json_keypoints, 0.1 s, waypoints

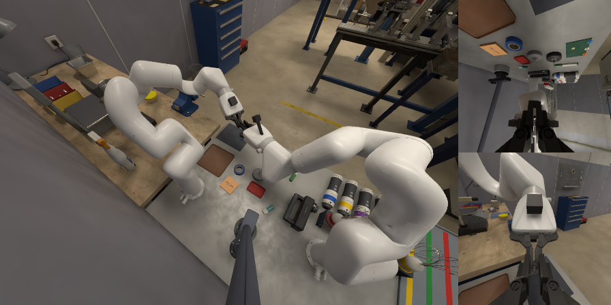R 383 190 244, 52 84 -17, 85 -53 0, 13. L 409 235 220, -44 -73 -52, 86 -51 -3, 3. Camera -98 31 794, 48 24 -84, 45 -89 0
{"right": {"points": [320.3, 89.8, 264.6, 368.9, 198.8, 244.1, 396.6, 181.6, 244.1]}, "left": {"points": [462.5, 322.4, 282.3, 419.5, 229.0, 219.4, 399.3, 240.8, 220.0]}}

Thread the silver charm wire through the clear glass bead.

{"right": {"points": [320.3, 89.8, 264.2, 374.2, 195.5, 243.7, 391.2, 185.0, 243.7]}, "left": {"points": [461.5, 320.7, 283.9, 416.9, 228.2, 221.0, 399.7, 238.4, 221.5]}}
